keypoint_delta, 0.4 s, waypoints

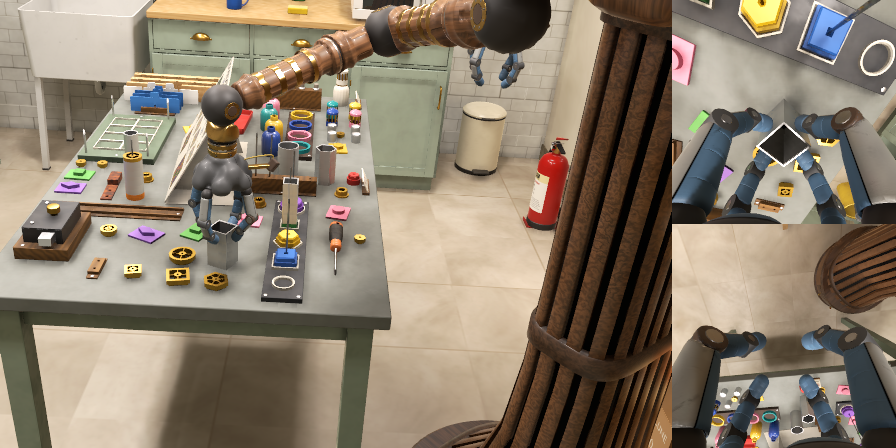R 449 565 1903, 0 100 0, -78 0 -62, 69, tips 0 -45 179, 44 0 179, 0 44 179, -44 0 179. L -194 789 1399, 0 100 0, 91 0 -42, 47, tips 0 33 179, 33 0 178, 0 -34 178, -33 0 178. Base. Camera 872, 3 48 88, 100 -6 0

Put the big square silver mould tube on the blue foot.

R500500500496500497503500503i500500500m500501500r499500500 L500475499484500508518500492t500486494i481500491m500520491r520500491
